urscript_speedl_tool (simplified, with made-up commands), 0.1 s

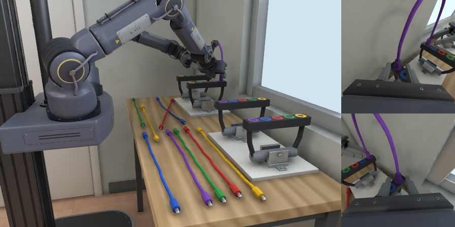R 223 198 1232, 46 50 73, 85 -1 -53, 40. L 172 200 1459, 73 50 -46, -53 0 -85, 40. Base. Camera 376, 0 30 96, 100 1 0

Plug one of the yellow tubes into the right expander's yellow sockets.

right: speedl(in_tool([-0.110, -0.060, -0.209, 0.07, -0.49, -0.32]), a=5)
right: rq_move(162)
left: speedl(in_tool([-0.040, 0.172, -0.116, -0.14, -0.48, 0.29]), a=5)
left: rq_move(162)
set_base([0.000, 0.000, 0.00])
